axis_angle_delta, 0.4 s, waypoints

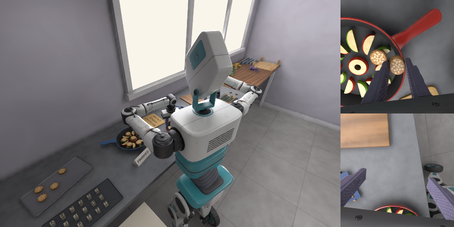R 389 -423 1038, 1 0 -100, -99 13 -1, 128. L 404 -24 948, 10 -1 -100, 22 98 1, 33. Base. Camera -372 480 1718, 69 -45 -57, -55 -84 0

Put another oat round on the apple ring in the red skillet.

right position: 0.0 0.0 0.0; rotation: 1.00 -0.06 0.00 0.1
left position: -0.4 -9.8 -1.7; rotation: -0.16 -0.13 -0.98 4.3; gripper: 3.1
base: 0.0 0.0 0.0
